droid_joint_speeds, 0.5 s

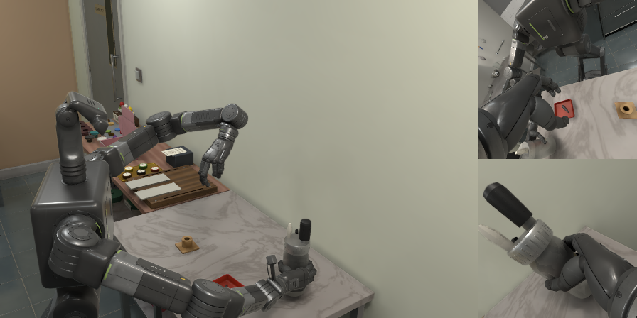R joints 70 20 -106 63 -74 -22 -117, 645 35 112, 23 96 -18, 97 -23 0, 73, tips 14 3 124, 20 91 125, 3 92 125, -13 93 122, -28 91 108. L joints 106 47 -86 85 138 -106 -85, 396 221 349, 0 0 -100, 71 71 0, 56, tips 15 -11 124, 23 -82 126, 6 -83 125, -10 -40 66, -21 -39 60. Torso joints 374. Base. Camera 203 -1186 1021, 18 90 -39, 98 -19 2

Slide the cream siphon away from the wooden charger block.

[0.03, -0.01, -0.05, -0.10, -0.21, 0.00, 0.28, 0.39, 0.002, 0.000, 0.000, 0.000, 0.000, 0.000, 0.000, 0.000, 0.000, 0.000, 0.000, 0.000, -0.002, 0.000, 0.000, 0.00, 0.00, 0.00, 0.00, 0.00, 0.00, 0.00, 0.41, 0.000, 0.000, 0.000, 0.000, 0.000, 0.000, 0.000, 0.000, 0.000, 0.000, 0.000, 0.000, 0.000, 0.000, 0.000, -0.001, 0.000, 0.000, 0.000]
